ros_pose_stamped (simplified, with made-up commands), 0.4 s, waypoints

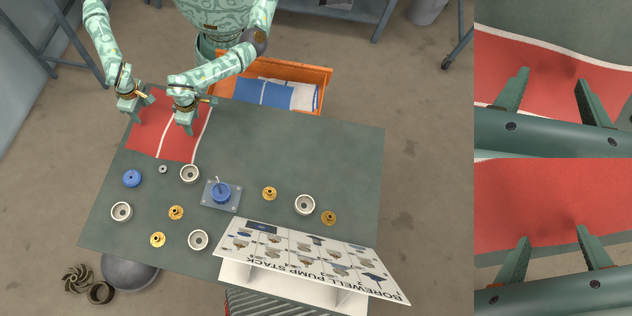R 662 -98 859, -1 0 -100, 100 2 -1, 59. L 665 92 859, 0 0 -100, 100 2 0, 59. Base. Camera 1149 406 1821, -38 -13 -92, -25 97 -3
right_pose: {position: {x: 0.6623, y: -0.0980, z: 0.8588}, orientation: {x: -0.701, y: -0.713, z: 0.001, w: 0.003}}
right_gripper: {position: 0.0585}
left_pose: {position: {x: 0.6654, y: 0.0920, z: 0.8585}, orientation: {x: 0.700, y: 0.714, z: 0.001, w: 0.002}}
left_gripper: {position: 0.0589}
base: {forward: 0.0000, left: 0.0000, turn_left: 0.000}

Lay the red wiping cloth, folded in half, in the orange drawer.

right_pose: {position: {x: 0.6616, y: -0.0937, z: 0.8329}, orientation: {x: -0.701, y: -0.713, z: 0.000, w: 0.002}}
left_pose: {position: {x: 0.6661, y: 0.0972, z: 0.8329}, orientation: {x: 0.700, y: 0.714, z: 0.002, w: 0.003}}
base: {forward: 0.0000, left: -0.0002, turn_left: 0.000}
